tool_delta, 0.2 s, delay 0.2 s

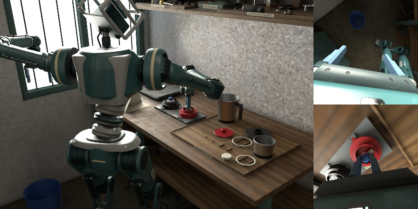R 165 698 1700, 0 100 0, 8 0 -100, 24. L -644 494 1608, -1 100 -1, 100 0 -7, 110. Base. Camera 779, -1 38 93, 100 3 0

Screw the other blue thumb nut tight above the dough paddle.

R500500500500500601494 L500500500 B500500500
